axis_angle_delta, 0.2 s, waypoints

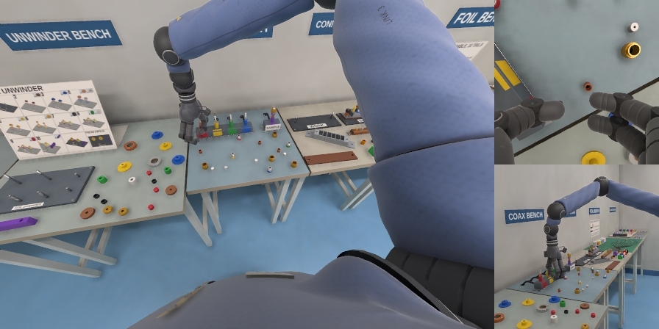R 737 98 73, -4 2 -100, -83 55 4, 28, tips 0 -26 159, 15 24 160, -15 25 160. Base. Camera 133 -17 567, 63 -12 -77, -18 -98 0

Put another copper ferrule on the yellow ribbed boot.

position: -1.9 0.2 -2.8; rotation: -0.06 -0.66 0.75 0.7; gripper: 2.8; thumb: 0.0 0.0 0.0; index: 0.0 0.0 0.0; middle: 0.0 0.0 0.0
base: 0.0 0.0 0.0
